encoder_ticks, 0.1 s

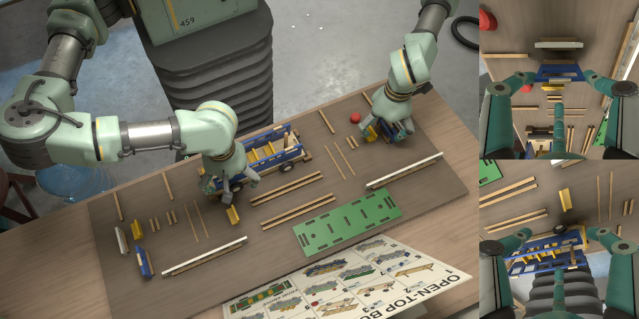R joints 102 27 -110 112 -106 84 14, 431 -85 143, -5 5 -100, -73 -68 0, 95, tips 0 -55 146, 48 28 147, -48 28 146. L joints 78 61 -91 112 -130 98 52, 437 325 73, 0 0 -100, 87 49 0, 74, tips 0 50 146, 39 -24 146, -34 -19 146. Torso joints 434. Base. Camera 781 -131 914, -44 9 -89, 38 92 -9
3210,2354,800,3323,840,3002,2212,95,0,-55,146,48,28,147,-48,28,146,2940,2741,1009,3322,574,3159,2635,74,0,50,146,39,-24,146,-34,-19,146,434,0,0,2048

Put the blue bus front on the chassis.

3211,2428,790,3328,820,3008,2298,96,0,-56,146,49,28,147,-48,28,146,2940,2742,1009,3323,574,3159,2636,53,0,38,145,26,-15,144,-26,-15,144,434,0,0,2048
